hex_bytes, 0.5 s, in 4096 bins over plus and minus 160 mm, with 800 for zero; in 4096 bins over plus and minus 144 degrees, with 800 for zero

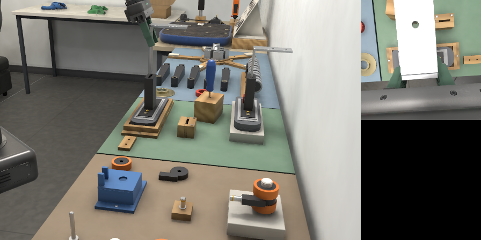R -77 249 1183, 37 93 -5, -14 0 -99, 40. Base. Camera 1267, 1 40 92, 100 -3 0

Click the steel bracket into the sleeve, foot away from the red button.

7D67FE883800800800FEF800800800
